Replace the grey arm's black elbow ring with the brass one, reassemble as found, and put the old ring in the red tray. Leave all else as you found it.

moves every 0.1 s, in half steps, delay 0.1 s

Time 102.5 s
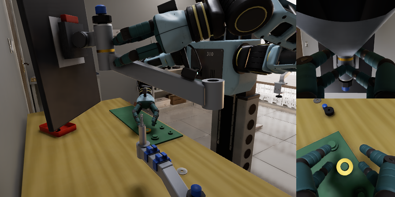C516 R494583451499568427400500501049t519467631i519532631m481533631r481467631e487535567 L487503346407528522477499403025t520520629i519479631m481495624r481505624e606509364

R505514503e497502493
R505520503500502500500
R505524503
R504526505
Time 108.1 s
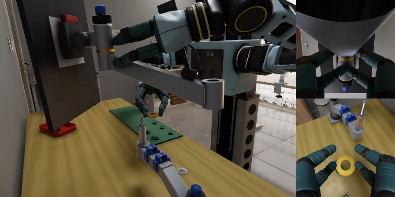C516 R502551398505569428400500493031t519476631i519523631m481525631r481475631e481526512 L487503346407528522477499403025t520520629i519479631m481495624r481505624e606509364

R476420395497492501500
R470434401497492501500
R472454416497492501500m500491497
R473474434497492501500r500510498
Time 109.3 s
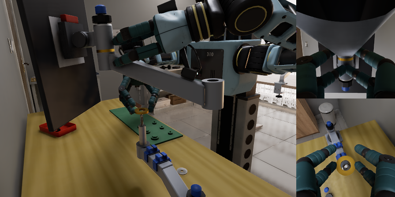C516 R494538370511568428401500484031t519476631i519523631m481525631r481475631e498517485 L487503346407528522477499403025t520520629i519479631m481495624r481505624e606509364

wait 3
Rm500489497
R504494509
hold
R505494510r500511497
hold
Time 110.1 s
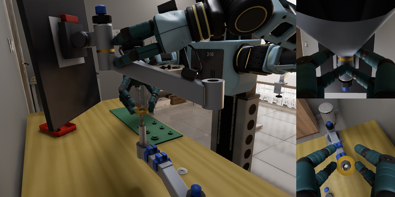C516 R494538370511568428401500485031t519476631i519523631m481525631r481476631e498517485 L487503346407528522477499403025t520520629i519479631m481495624r481505624e606509364

Rm500488497
Rr500511498
hold
hold
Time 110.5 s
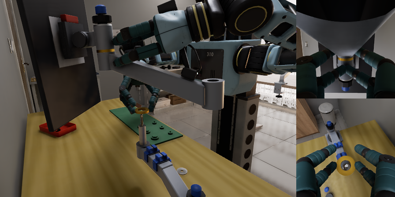C516 R495538371511568428401500485031t519476631i519523631m481525631r481476631e497517486 L487503346407528522477499403025t520520629i519479631m481495624r481505624e606509364

hold
R503498507
R501500506r500512497
R501506506
R501514506m500488497
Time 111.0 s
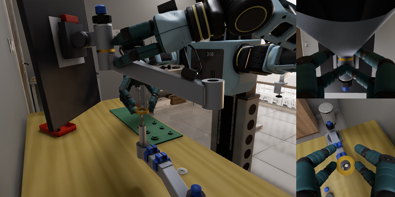C516 R494538370511568428401500485031t519476631i519523631m481524631r481475632e497517486 L487503346407528522477499403025t520520629i519479631m481495624r481505624e606509364

R503522507r500512496
R503528507
R505530508
R503528507
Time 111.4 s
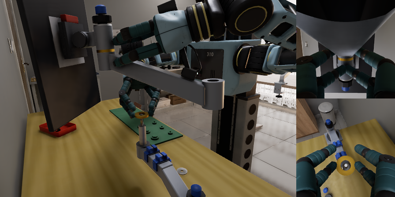C516 R494541370511568428401500485031t519476631i519523631m481524631r481476631e497519486 L487503346407528522477499403025t520520629i519479631m481495624r481505624e606509364

R503524507
R503514507m500487497
hold
hold
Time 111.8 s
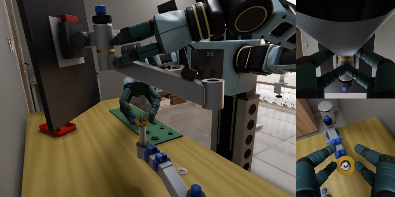C516 R494546370511568428401500485031t519476631i519523631m481525631r481476631e497522486 L487503346407528522477499403025t520520629i519479631m481495624r481505624e606509364

R505498508
hold
Rr500513497
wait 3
R503500507r500513496
R503502507
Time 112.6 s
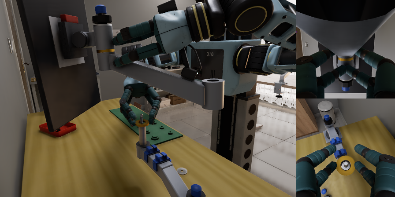C516 R494547370511568428401500485031t519476631i519523631m481524631r481475631e497522486 L487503346407528522477499403025t520520629i519479631m481495624r481505624e606509364

R503506507
R503508507
R503510507
R502510508m500486496
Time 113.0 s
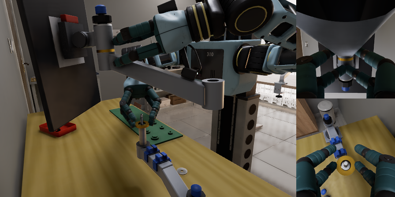C516 R494548370511568428401500485031t519476631i519523631m481525631r481476631e497523486 L487503346407528522477499403025t520520629i519479631m481495624r481505624e606509364

R503510507
R503506507
R505504508
Rr500513496
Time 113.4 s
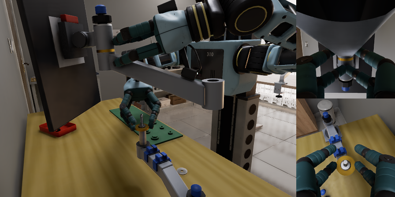C516 R494550370511568428401500485031t519476631i519523631m481525631r481476631e497524486 L487503346407528522477499403025t520520629i519479631m481495624r481505624e606509364

hold
R503496507
hold
Rm500486495
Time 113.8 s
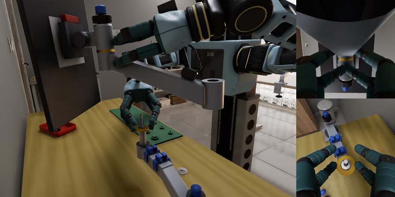C516 R494551370511568428401500485031t519476631i519523631m481525631r481476631e497524487 L487503346407528522477499403025t520520629i519479631m481495624r481505624e606509364

hold
hold
R505498508m500486496r500514496
R505504508
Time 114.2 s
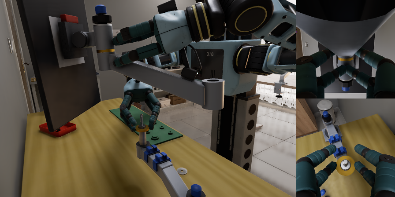C516 R494551370511568428401500485031t519476631i519523631m481524631r481475631e497524487 L487503346407528522477499403025t520520629i519479631m481495624r481505624e606509364

R505514508
R504524505e506506494
R504534505
R503538507
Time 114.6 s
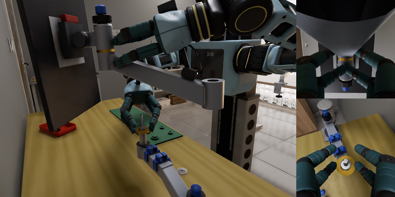C516 R494553370511568428401500485031t519476631i519523631m481524631r481475631e497525487 L487503346407528522477499403025t520520629i519479631m481495624r481505624e606509364

R503538507
R503532507
R503524507t500497500i500503500m500488497r500512496
Rt500491500i500509500m500495498r500505498
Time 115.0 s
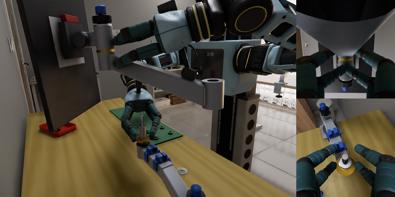C516 R494559370511568428401500485031t519476631i519523631m481524631r481475631e497527487 L487503346407528522477499403025t520520629i519479631m481495624r481505624e606509364

Rt500492500m500497498r500504498
Rm500498498r500503498
R503498507m500499499r500501499
Rm500501500r500500499
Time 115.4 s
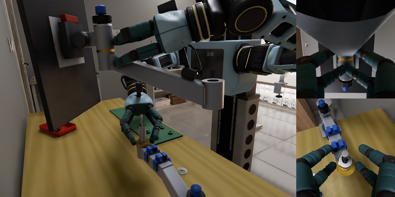C516 R494561370511568428401500485047t519468631i519531631m481525630r481475630e497528487 L487503346407528522477499403025t520520629i519479631m481495624r481505624e606509364

Rm500502500r500499500
Rm500503500r500498500
Rm500504501r500497500
Rm500505501r500495501
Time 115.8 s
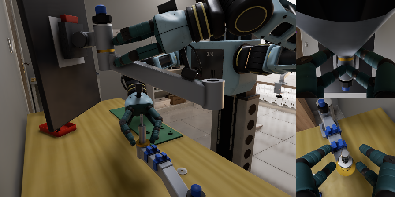C516 R494561370511568428401500485048t519468631i519532631m481527630r481473630e497529487 L487503346407528522477499403025t520520629i519479631m481495624r481505624e606509364

Rr500495501
hold
hold
R505490508
R505482508
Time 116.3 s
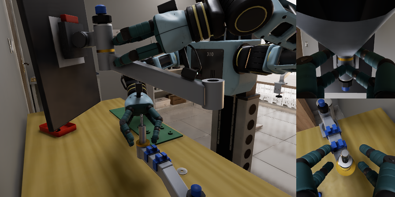C516 R494561370511568428401500485048t519468631i519532631m481532631r481468631e497529487 L487503346407528522477499403025t520520629i519479631m481495624r481505624e606509364

R503464507497498501500
R503448507
R504426505
R503410507
